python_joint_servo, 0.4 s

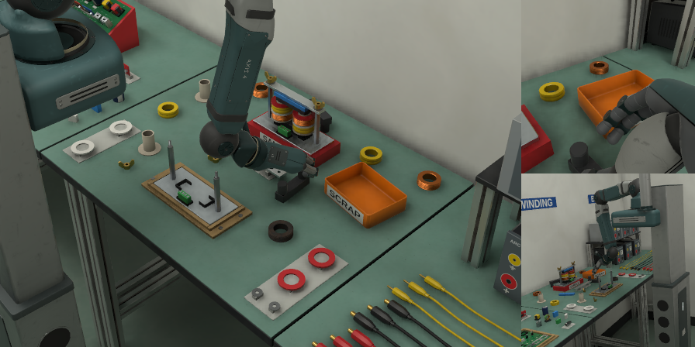R joints 17 88 108 -68 54, 505 -102 70, 53 34 -78, 54 -84 0, 39, tips 15 20 124, 23 74 126, 6 74 125. Torso joints 916. Base. Camera -419 -1095 1136, 50 60 -62, 76 -65 -1
arm.servo_j([0.305, 1.537, 1.889, -1.185, 0.936])
arm.gripper.move(0.039)
arm.move_thumb(0.015, 0.020, 0.124)
arm.move_index(0.023, 0.074, 0.126)
arm.move_middle(0.006, 0.074, 0.125)
torso.move(0.916)
base.move(0.000, 0.000, 0.000)

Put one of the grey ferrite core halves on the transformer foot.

arm.servo_j([0.306, 1.573, 1.858, -1.190, 0.935])
arm.gripper.move(0.033)
arm.move_thumb(0.015, 0.022, 0.124)
arm.move_index(0.023, 0.072, 0.125)
arm.move_middle(0.006, 0.072, 0.125)
